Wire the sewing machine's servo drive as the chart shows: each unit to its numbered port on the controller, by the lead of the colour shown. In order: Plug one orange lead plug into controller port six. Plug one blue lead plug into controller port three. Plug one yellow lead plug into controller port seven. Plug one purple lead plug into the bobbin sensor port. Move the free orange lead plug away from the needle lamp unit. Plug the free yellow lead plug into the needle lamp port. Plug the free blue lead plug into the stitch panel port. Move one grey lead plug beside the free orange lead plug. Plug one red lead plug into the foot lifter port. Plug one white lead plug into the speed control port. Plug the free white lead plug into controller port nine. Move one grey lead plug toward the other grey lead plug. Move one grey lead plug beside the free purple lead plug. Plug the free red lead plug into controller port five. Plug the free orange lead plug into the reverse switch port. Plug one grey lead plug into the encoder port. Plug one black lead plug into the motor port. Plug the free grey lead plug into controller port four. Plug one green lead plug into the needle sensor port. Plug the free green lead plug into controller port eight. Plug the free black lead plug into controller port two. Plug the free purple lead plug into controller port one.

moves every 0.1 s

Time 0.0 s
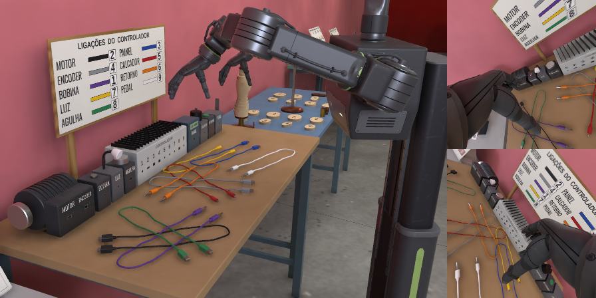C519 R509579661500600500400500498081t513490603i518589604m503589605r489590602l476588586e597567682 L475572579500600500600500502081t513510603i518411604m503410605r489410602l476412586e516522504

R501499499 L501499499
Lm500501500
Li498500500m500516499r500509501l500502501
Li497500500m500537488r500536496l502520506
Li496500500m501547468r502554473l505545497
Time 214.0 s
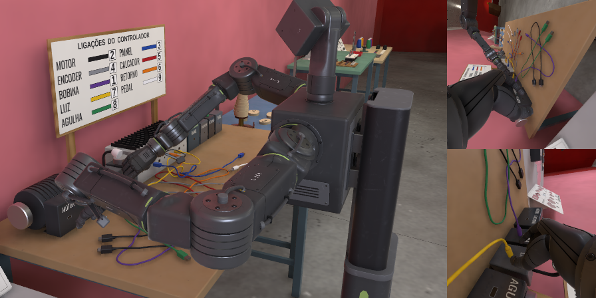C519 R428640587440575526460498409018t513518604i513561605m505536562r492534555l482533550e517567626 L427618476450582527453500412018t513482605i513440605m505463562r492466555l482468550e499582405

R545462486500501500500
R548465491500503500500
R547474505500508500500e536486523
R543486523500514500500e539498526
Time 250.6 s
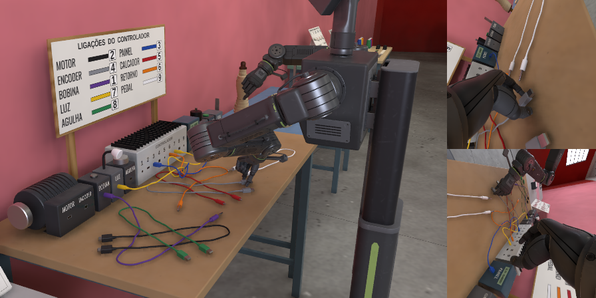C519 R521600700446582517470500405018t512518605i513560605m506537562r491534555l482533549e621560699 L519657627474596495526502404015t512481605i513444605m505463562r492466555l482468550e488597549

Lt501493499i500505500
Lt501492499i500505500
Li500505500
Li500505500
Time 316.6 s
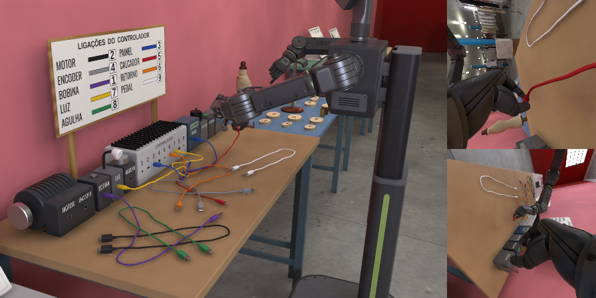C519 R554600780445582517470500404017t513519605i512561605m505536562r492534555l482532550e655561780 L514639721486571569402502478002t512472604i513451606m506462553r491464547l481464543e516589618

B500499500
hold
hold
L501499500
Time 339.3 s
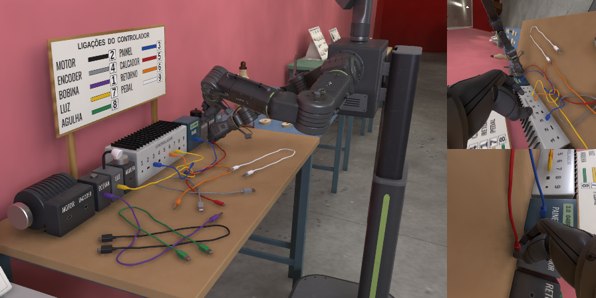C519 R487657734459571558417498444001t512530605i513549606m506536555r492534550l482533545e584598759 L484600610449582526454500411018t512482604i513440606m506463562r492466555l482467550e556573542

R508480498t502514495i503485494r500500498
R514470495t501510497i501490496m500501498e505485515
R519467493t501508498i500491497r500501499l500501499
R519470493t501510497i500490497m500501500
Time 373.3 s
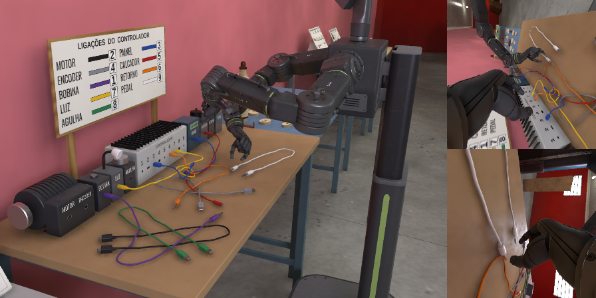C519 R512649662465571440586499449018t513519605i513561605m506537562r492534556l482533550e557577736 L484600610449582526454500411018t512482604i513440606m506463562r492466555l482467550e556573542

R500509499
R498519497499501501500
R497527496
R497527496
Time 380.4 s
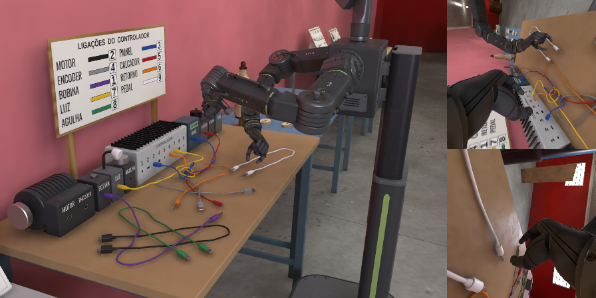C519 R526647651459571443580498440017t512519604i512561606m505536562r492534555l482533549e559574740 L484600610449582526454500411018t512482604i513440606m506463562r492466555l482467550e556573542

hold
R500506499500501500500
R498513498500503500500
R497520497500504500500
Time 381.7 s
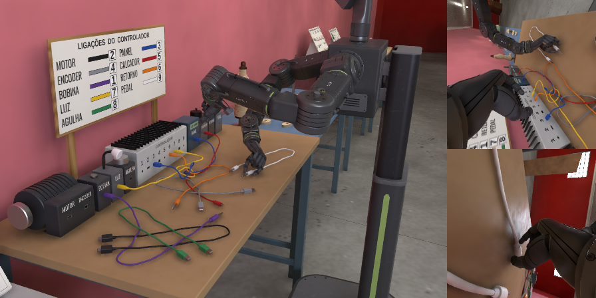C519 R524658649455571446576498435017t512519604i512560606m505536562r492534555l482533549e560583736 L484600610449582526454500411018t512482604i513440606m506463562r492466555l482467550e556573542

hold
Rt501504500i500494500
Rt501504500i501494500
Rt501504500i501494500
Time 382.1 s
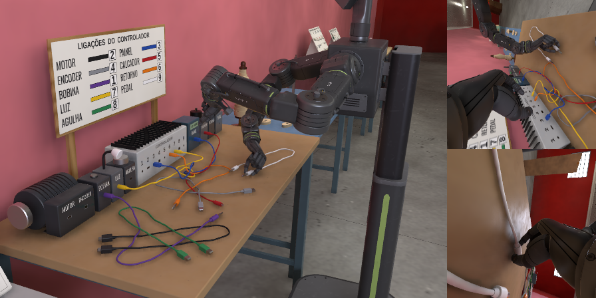C519 R524658649455571446576498435009t512523604i513553606m505536562r492534555l482533549e560583736 L484600610449582526454500411018t512482604i513440606m506463562r492466555l482467550e556573542

Rt501504500i501494500
Rt501504500i501493499
Rt500504500i501492499
Rt500501500i500495499
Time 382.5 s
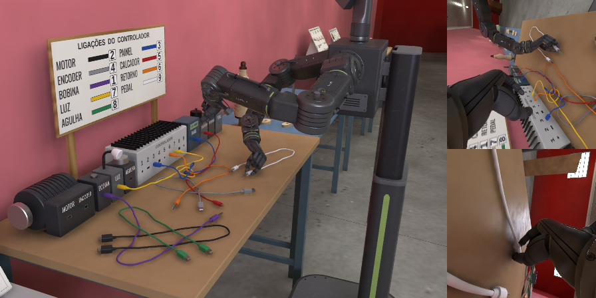C519 R524658649455571446576498435005t512526605i513549606m505536563r492534555l482533549e560583736 L484600610449582526454500411018t512482604i513440606m506463562r492466555l482467550e556573542

Rt501506498i501492497m500500499
Rt501512496i502487495m500500497r500500498l501500498
Rt502516494i503484493
Rt502515495i503485494m500500497r500500497
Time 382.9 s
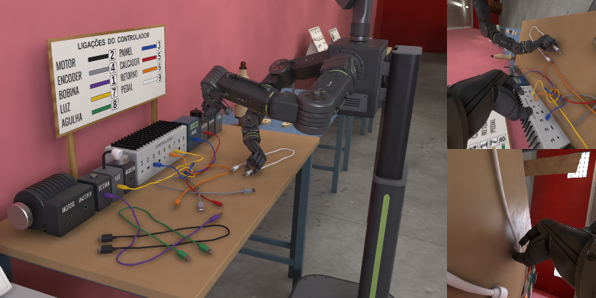C519 R524658649455571446576498435003t512527604i513548606m505536560r492534554l482533548e560583736 L484600610449582526454500411018t512482604i513440606m506463562r492466555l482467550e556573542

Rt502515495i503484494m500500497l500500498
Rr500500498
R501498501m500500497r500500498l500500498
R501495501
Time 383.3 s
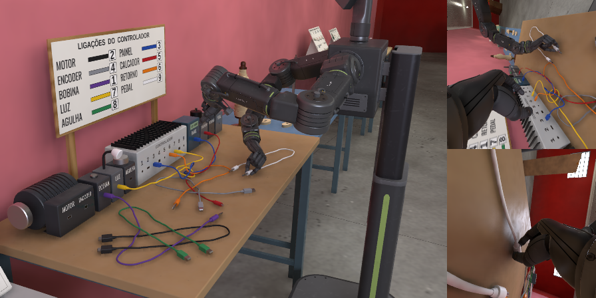C519 R524657649455571446576498435003t512527604i515548606m505536557r492534551l482533546e560583736 L484600610449582526454500411018t512482604i513440606m506463562r492466555l482467550e556573542

R500487501500501500500m500500497r500500498l500501498
R498478501500503500500t501510497i500489496r500500498
R495467502500507500500t501506498i499493497
R493459503500510500500t502507498m500501499r500501499l500501499
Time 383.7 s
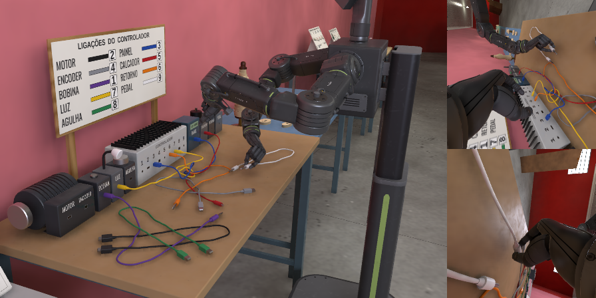C519 R523650649452571448573498431004t512526604i513548606m505536554r492534549l482534544e559578738 L484600610449582526454500411018t512482604i513440606m506463562r492466555l482467550e556573542

R492460503500510500500m500501500
R493467503500508501500i501493498
R496480501500505500500
R499490501
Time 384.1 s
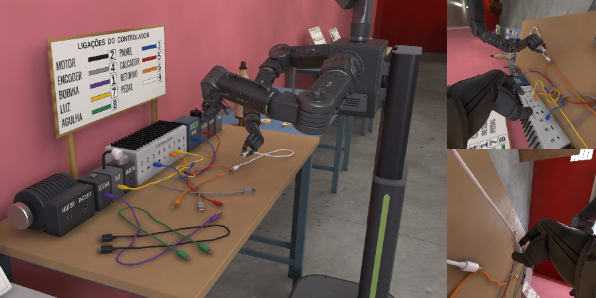C519 R520640650448571453566499425004t513526604i513548606m505537554r492534549l482535543e558569741 L484600610449582526454500411018t512482604i513440606m506463562r492466555l482467550e556573542

R500496501499501500500
hold
hold
hold
hold
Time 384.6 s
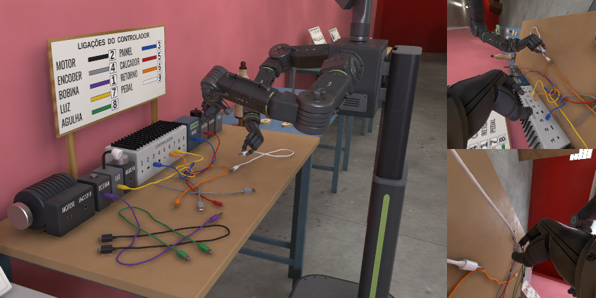C519 R520640650448571452566498425004t513526604i513548606m505537554r492534549l482535543e558568741 L484600610449582526454500411018t512482604i513440606m506463562r492466555l482467550e556573542

R499497509500503500500t500510497i502490496r499501500
R496495518500508500500i502489496m500500499r499501499
R491491533500514500500t500511497
R488488544500518500500r500501499
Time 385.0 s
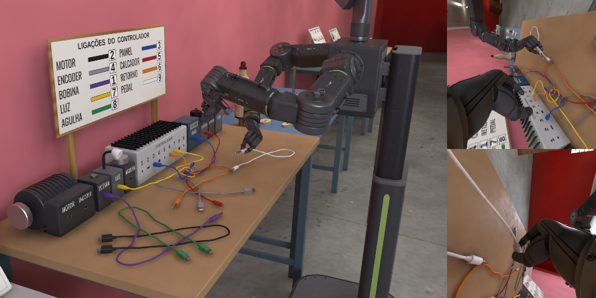C519 R518639655444571456560498420004t513526604i514548606m505537554r491535548l482535543e560567745 L484600610449582526454500411018t512482604i513440606m506463562r492466555l482467550e556573542

R485485552500521500500
R484485556500522500500
R485486558501523501500t501512497i502488496l500500499
R488489559501523500500t501511497i502489496
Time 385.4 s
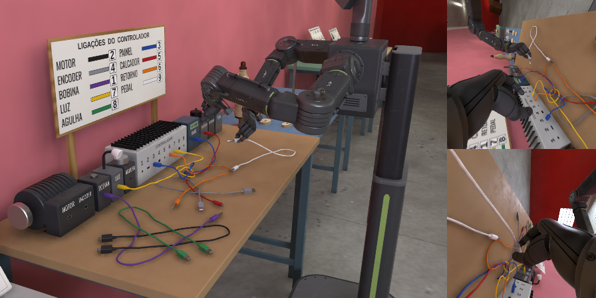C519 R513634673435571471539498408004t513526604i514548606m505537553r492536548l482535543e567561756 L484600610449582526454500411018t512482604i513440606m506463562r492466555l482467550e556573542

R492492562500522500500t501513496i502487495
R496495564500521500500t501515495i502485494
R499498566500520500500t501513496i501487495m500501499r500500499
R500499567500520500500t501512497i501488496
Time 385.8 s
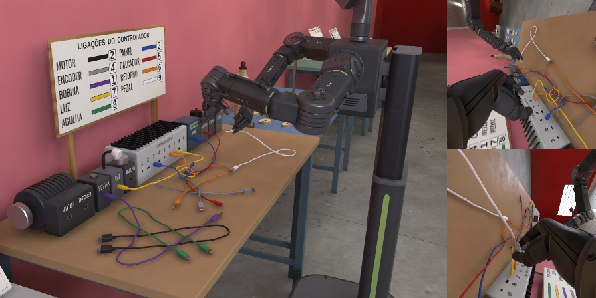C519 R510632695430571488515498401004t513526604i513548606m505538553r492536547l482535542e578558767 L484600610449582526454500411018t512482604i513440606m506463562r492466555l482467550e556573542

R501499567500520500500t502514496i503486495
R502500567500520500500t501510497i502489496
R504502567501518501500t501512496i502487495
R506504566501517501500t501510497i501489496
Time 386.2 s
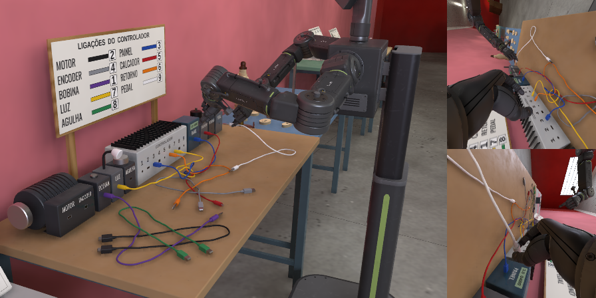C519 R510632714429571502496498400004t513526604i514548606m505538552r492536547l482535542e590558775 L484600610449582526454500411018t512482604i513440606m506463562r492466555l482467550e556573542

R510507566500515500500t501512497
R513510565500514500500t501511497
R515512565500513500500
R515512565501513500500
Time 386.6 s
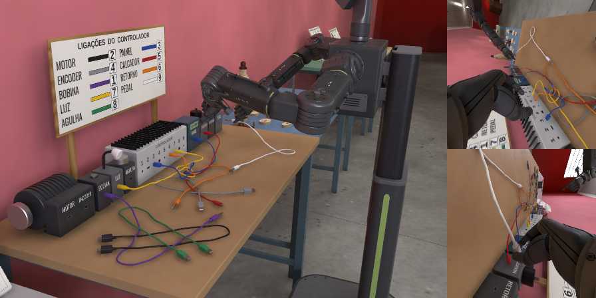C519 R513635739431571515477498403004t513526605i514548606m505538552r492536547l482535542e603561781 L484600610449582526454500411018t512482604i513440606m506463562r492466555l482467550e556573542

R515513564500512500500
R512514561500512500500
R501517551500509500500
R489520539501507500500
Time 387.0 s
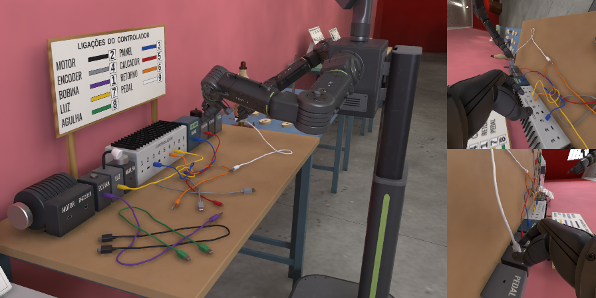C519 R516640759433571524464498407004t513526605i514548606m505538552r492536547l482535542e613566783 L484600610449582526454500411018t512482604i513440606m506463562r492466555l482467550e556573542

R482519524t501512496i501489496
R482515513t502514495i502486495
R487509505t502517494i502484493
R492505503t502518493i503482492
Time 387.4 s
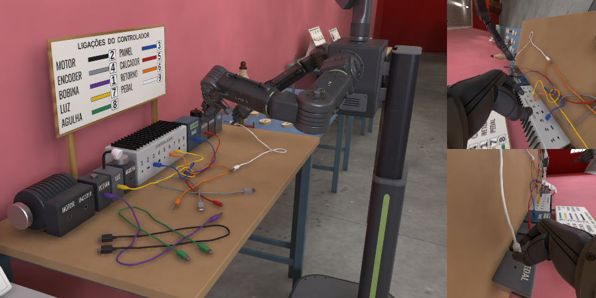C519 R510645766434571526462498408004t513527604i513548606m505538552r492536547l482535542e608572782 L484600610449582526454500411018t512482604i513440606m506463562r492466555l482467550e556573542

R497502501t501511497i502488496
Rt501510497i502490496
R500500500i501489496
hold
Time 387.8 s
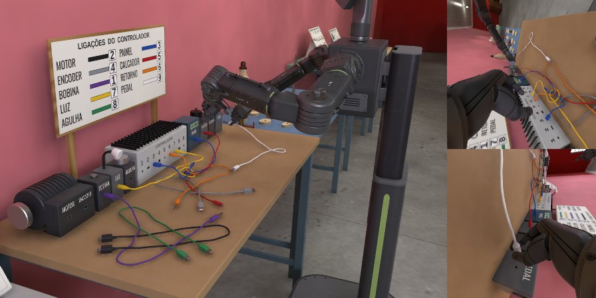C519 R509646766434571526461499408004t513527604i514548606m505538552r492536547l482535542e607573781 L484600610449582526454500411018t512482604i513440606m506463562r492466555l482467550e556573542

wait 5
R501499499
hold
hold
hold
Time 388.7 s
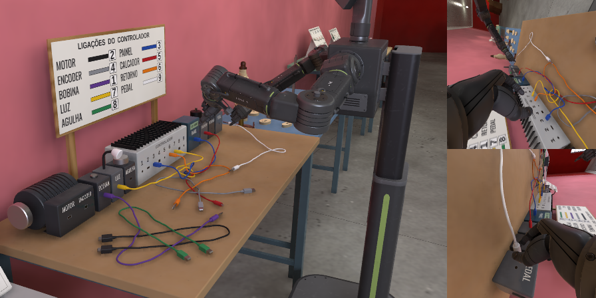C519 R509646766434571527461499408004t513527604i514548606m505538552r492536547l482535542e607573781 L484600610449582526454500411018t512482604i513440606m506463562r492466555l482467550e556573542

R497502503499500499500
R494504506498500498500
R491505509498500497500
R491505509499500497500
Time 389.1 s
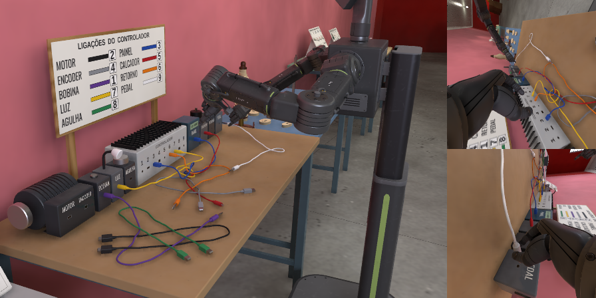C519 R508647768436572525461498408004t513527604i514548606m505538552r492536547l482535542e605573780 L484600610449582526454500411018t512482604i513440606m506463562r492466555l482467550e556573542

R494503507499500497500
R497501504
hold
hold
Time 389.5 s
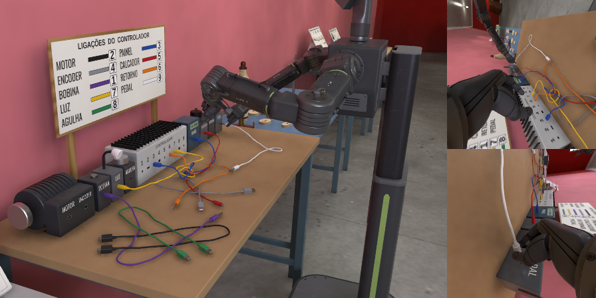C519 R506648769438574525461498408004t513527604i514548606m505538552r492536547l482535542e602573780 L484600610449582526454500411018t512482604i513440606m506463562r492466555l482467550e556573542

hold
R499499500
R498499500
R496499501
R495499502
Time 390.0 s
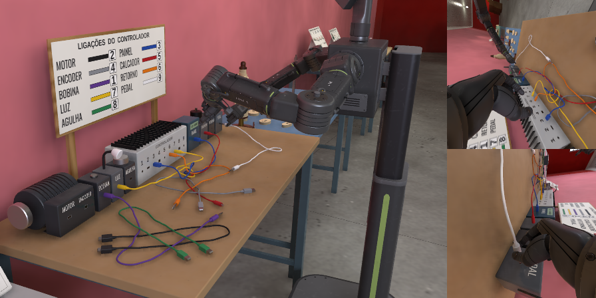C519 R505648769438574525461498408004t513527604i514548606m505538552r492536547l482535542e601573779 L484600610449582526454500411018t512482604i513440606m506463562r492466555l482467550e556573542

hold
hold
hold
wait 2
R497500501t501514495i502485494
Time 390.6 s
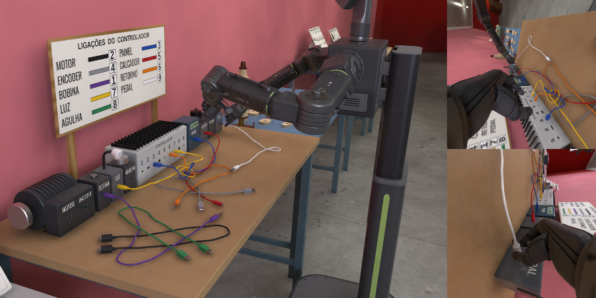C519 R504648770438574525461498408004t513527604i514548606m505538552r492536547l482535542e600574779 L484600610449582526454500411018t512482604i513440606m506463562r492466555l482467550e556573542

R494500503t501515495i502484494
R492500504
R492499504
R490499505t500519493i503481492
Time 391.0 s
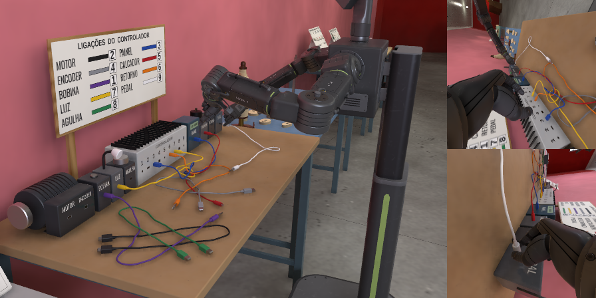C519 R502648771438574525461498408004t515527604i513548606m505538552r492536547l482535542e598574778 L484600610449582526454500411018t512482604i513440606m506463562r492466555l482467550e556573542

R488500506t500522491i504478489
R487500506t500525489i504475487
R488501505t501528487i503473485
R487500505t501531485i505471483
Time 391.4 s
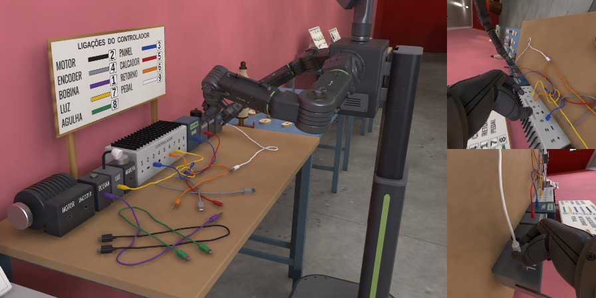C519 R500648772438574524462498408003t515527604i515547605m505538552r492536547l482535542e595575776 L484600610449582526454500411018t512482604i513440606m506463562r492466555l482467550e556573542

R487500506t501532484i506470482
R489500505i506470482
Rt500532484
hold
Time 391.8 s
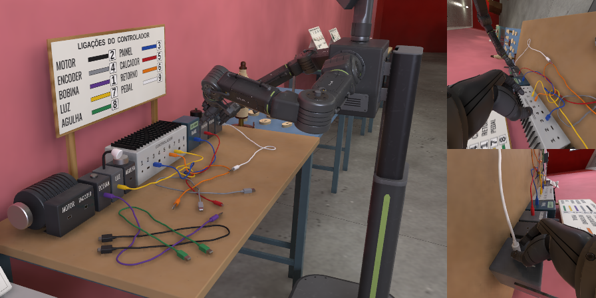C519 R497648773438575524462498408003t516527604i514546605m505538552r492536547l482535542e593576775 L484600610449582526454500411018t512482604i513440606m506463562r492466555l482467550e556573542

Rt501532484i506470481
hold
hold
R499501500
R503501499
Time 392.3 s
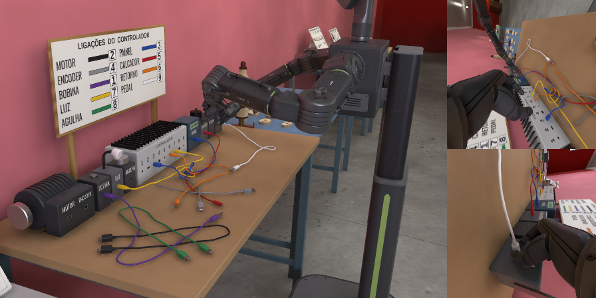C519 R497648773438574525461498408003t516526604i514546605m505538552r492536547l482535542e593576775 L484600610449582526454500411018t512482604i513440606m506463562r492466555l482467550e556573542

R503501499
R503501499
hold
hold
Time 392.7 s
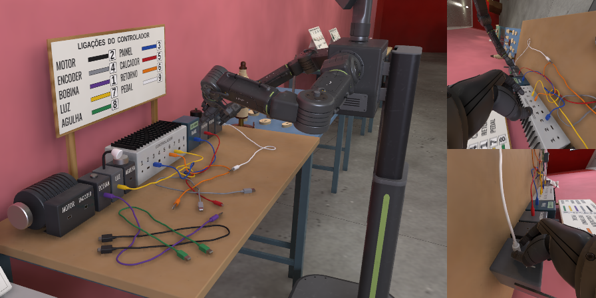C519 R498648773438574525461498408003t515526604i514546605m505538552r492536547l482535542e594575776 L484600610449582526454500411018t512482604i513440606m506463562r492466555l482467550e556573542

hold
Rt501518494i503483493
Rt501500500i500499500
Rt500499500i500501500
Rt500499500i500501500
Rt500499499i500502499
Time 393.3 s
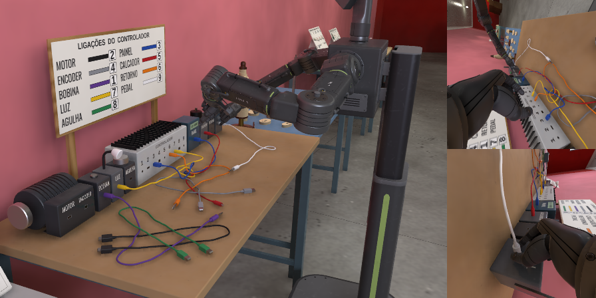C519 R498648772438574525461498408007t515524605i513548606m505538552r492536547l482535542e594575776 L484600610449582526454500411018t512482604i513440606m506463562r492466555l482467550e556573542

Rt500498499i500502499
Rt500494499i500510499m500498503r500500502l501499502
Rt499495500i499509500m500499503r500499503l500498504
Rt498499501m500500505r500498506l500499503
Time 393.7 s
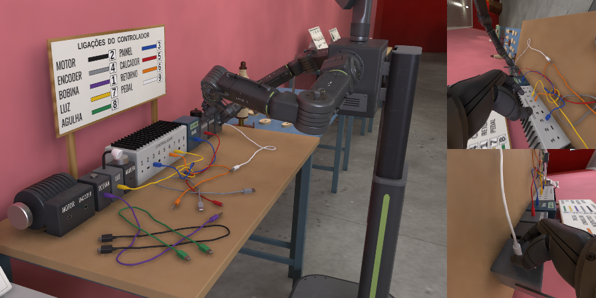C519 R498649772438574525461498408014t514519604i513555605m505537555r492535549l482534544e594575776 L484600610449582526454500411018t512482604i513440606m506463562r492466555l482467550e556573542

Rm500500505r500499503l500499505
R502497499m500501504
R504493498m500500502r500500502
R509485496m500500502
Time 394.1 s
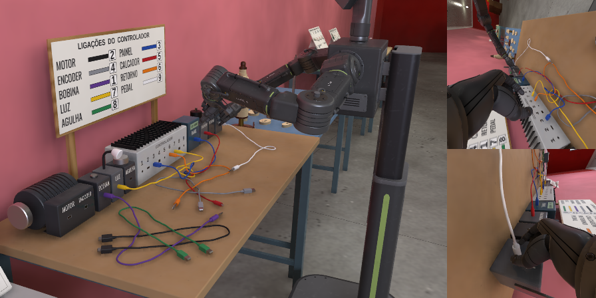C519 R498648772438574525461498408015t513520605i513558605m505537559r492534552l482533549e595575776 L484600610449582526454500411018t512482604i513440606m506463562r492466555l482467550e556573542

R517476494m500500502l501500501
R527468489r500500502
R538462485m500500502
R543462478500498500500
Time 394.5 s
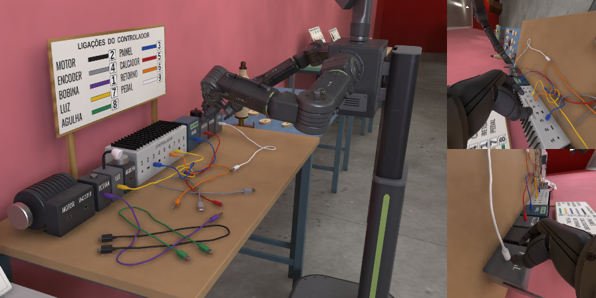C519 R505639769437574525461499408015t513520605i513558605m505537561r492534555l482533550e603566781 L484600610449582526454500411018t512482604i513440606m506463562r492466555l482467550e556573542

R542465473500496500500r500500501
R532475465500491500500
R519486457499485500500
R508496450499480500500
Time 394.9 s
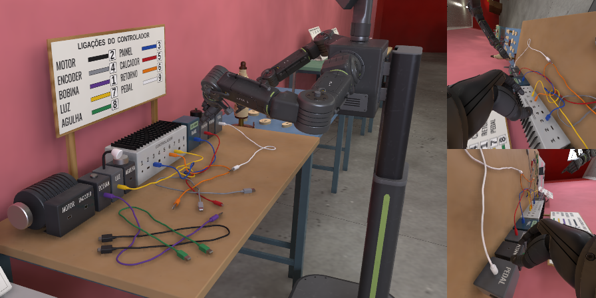C519 R516630759435573520469499405014t513520605i513558605m505537562r492534555l482533550e612557783 L484600610449582526454500411018t512482604i513440606m506463562r492466555l482467550e556573542

R502501446500477500500
R500503444500476501500
R500504444500475501500
R500504444500475501500
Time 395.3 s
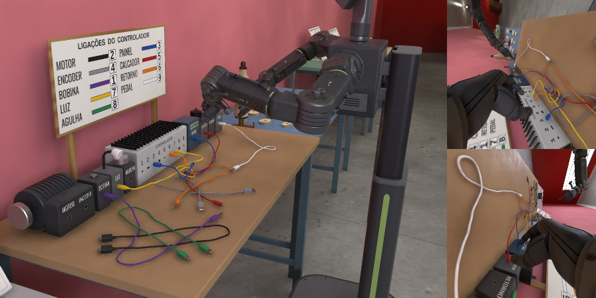C519 R516630740432573503494499400014t513520605i513558605m505537562r492534555l482533550e606558782 L484600610449582526454500411018t512482604i513440606m506463562r492466555l482467550e556573542

R499504445499475501500
R499504445499476501500
R498504445499476501500
R498504444500476501500
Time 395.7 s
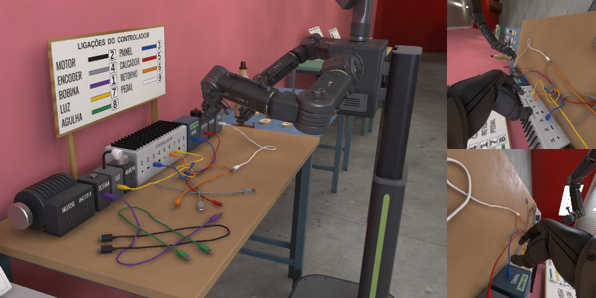C519 R516632722433572484522498402014t513520605i513558605m505537562r492534555l482533550e595561778 L484600610449582526454500411018t512482604i513440606m506463562r492466555l482467550e556573542

R499504444500475501500e461506479
R499504444499476501500e459508475
R498504445499476501500
R498504445499476501500
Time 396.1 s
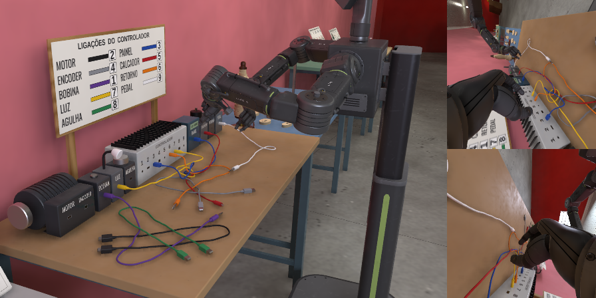C519 R515634702440572466548499412014t513520605i513558605m505537562r492534555l482533550e582563771 L484600610449582526454500411018t512482604i513440606m506463562r492466555l482467550e556573542

R498505445499476501500
R498505445499476501500
R498507445500477500500
R498513445500479501500
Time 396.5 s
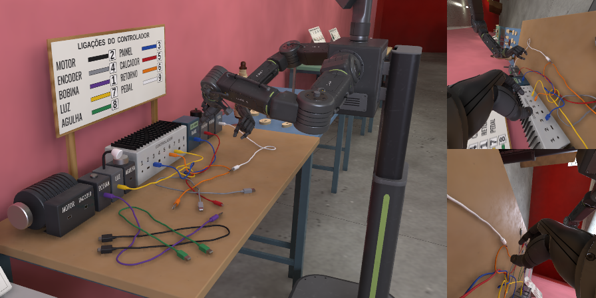C519 R514636683451571450570498429014t513520605i513558605m505537562r492534555l482533550e570567759 L484600610449582526454500411018t512482604i513440606m506463562r492466555l482467550e556573542

R498524446500483501500
R499528453499487501500
R500526464499491500500
R501519477
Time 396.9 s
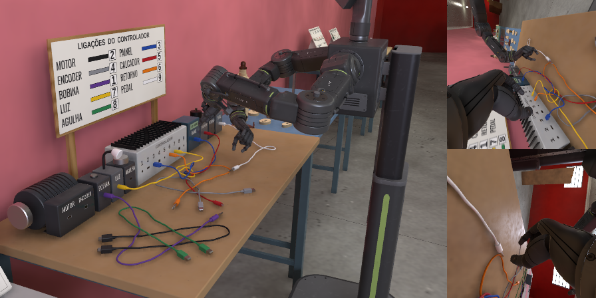C519 R514644667460571441582498442014t513520605i513558605m505537562r492534555l482533550e561575744 L484600610449582526454500411018t512482604i513440606m506463562r492466555l482467550e556573542

R501512487
R501506494500499501500
R501502497
hold
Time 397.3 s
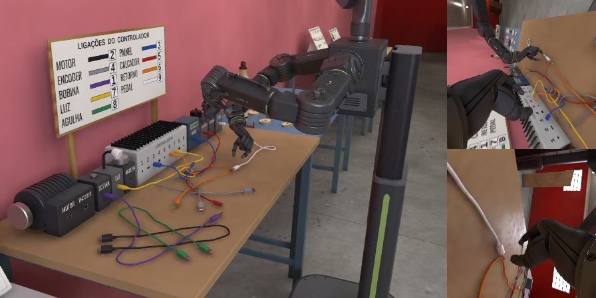C519 R514647663462570440583498444014t513520605i513558605m505537562r492534555l482533550e560578741 L484600610449582526454500411018t512482604i513440606m506463562r492466555l482467550e556573542

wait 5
R502500501
hold
hold
R500510499
